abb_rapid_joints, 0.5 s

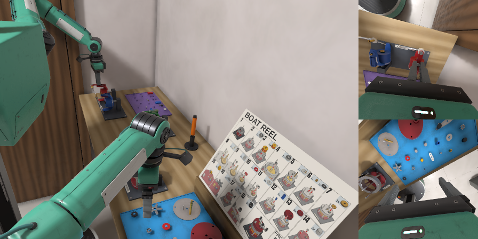R joints 69 54 -69 115 -99 98 -121, 518 -256 998, 0 0 -100, 0 -100 0, 110. L joints 53 124 -90 120 93 -53 -161, 201 643 935, 0 1 -100, -41 91 1, 8. Torso joints 680. Base. Camera 530 -764 1536, 9 86 -50, 100 -6 8
T_ROB_R: MoveAbsJ [69.3,53.5,-69.4,115.3,-99.5,98.4,-121.1], vmax, fine, tool0;
T_ROB_R: g_MoveTo 110.0;
T_ROB_L: MoveAbsJ [52.8,124.1,-89.8,119.8,92.9,-53.0,-161.1], vmax, fine, tool0;
T_ROB_L: g_MoveTo 8.4;
Set_torso [679.8];
Set_base [0.0,0.0,0.0];

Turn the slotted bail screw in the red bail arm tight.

T_ROB_R: MoveAbsJ [69.1,53.5,-69.4,115.3,-99.6,98.3,-121.1], vmax, fine, tool0;
T_ROB_L: MoveAbsJ [52.5,124.0,-89.7,119.5,93.4,-53.1,-99.4], vmax, fine, tool0;
T_ROB_L: g_MoveTo 13.3;
Set_torso [680.9];
